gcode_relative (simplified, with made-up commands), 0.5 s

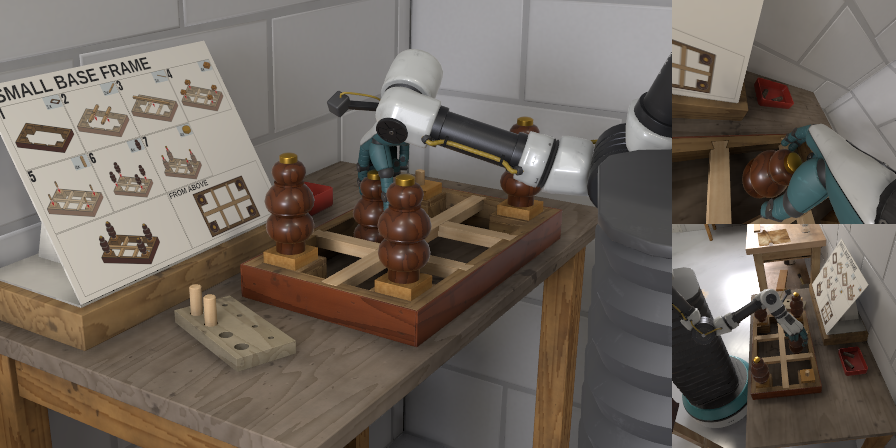R 466 -447 98, -1 0 -100, 50 -87 0, 83, tips 15 -2 124, 24 96 126, 6 96 126, -10 40 66, -21 39 59. Base. Camera 179 949 566, 23 -91 -34, -97 -24 -1

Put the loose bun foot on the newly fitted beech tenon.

G91 G1 X-0.3 Y-0.2 Z-18.7
